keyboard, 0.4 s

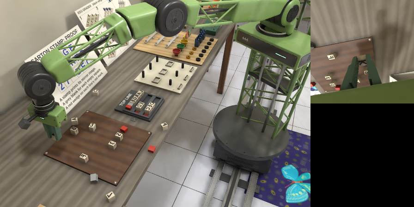R -343 719 675, 0 100 0, -93 0 37, 21. Base. Camera 1611, 0 64 77, 100 0 0

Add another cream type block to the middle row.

> d12 r1 w10 e7 x10
